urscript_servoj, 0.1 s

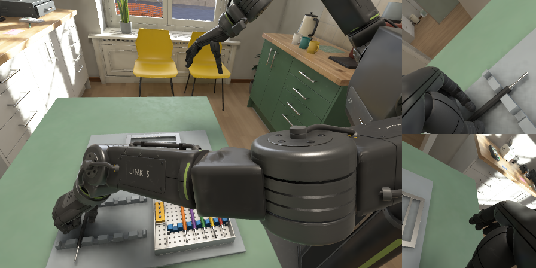R joints 132 14 -125 100 89 -57 84, 545 -11 261, 0 0 -100, 100 0 0, 81, tips 13 -10 103, 18 89 104, 3 90 105, -11 90 102, -24 88 86. L joints 89 43 -118 58 73 -43 60, 666 404 27, -5 -3 -100, -87 -48 6, 7, tips 12 -25 104, 13 -53 105, 6 -37 62, -8 -34 55, -18 -33 50. Torso joints 763. Base. Camera 383 572 481, 19 -77 -61, -94 -31 9
servoj([2.3120, 0.2528, -2.1730, 1.7507, 1.5607, -0.9867, 1.4723]) # right
rq_move(0) # right
set_thumb([0.013, -0.010, 0.103]) # right
set_index([0.018, 0.089, 0.104]) # right
set_middle([0.003, 0.090, 0.105]) # right
set_ring([-0.011, 0.090, 0.102]) # right
set_little([-0.024, 0.088, 0.086]) # right
servoj([1.5500, 0.7456, -2.0588, 1.0080, 1.2802, -0.7560, 1.0522]) # left
rq_move(233) # left
set_thumb([0.012, -0.025, 0.104]) # left
set_index([0.013, -0.053, 0.105]) # left
set_middle([0.006, -0.037, 0.062]) # left
set_ring([-0.008, -0.034, 0.055]) # left
set_little([-0.018, -0.033, 0.050]) # left
set_torso([0.763])
set_base([0.000, 0.000, 0.0000])

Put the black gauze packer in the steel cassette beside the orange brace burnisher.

servoj([1.5498, 0.7460, -2.0594, 1.0091, 1.2779, -0.7550, 1.0546]) # left
rq_move(246) # left
set_thumb([0.012, -0.030, 0.104]) # left
set_index([0.013, -0.048, 0.105]) # left
set_little([-0.017, -0.033, 0.049]) # left
set_base([0.000, 0.000, 0.0001])
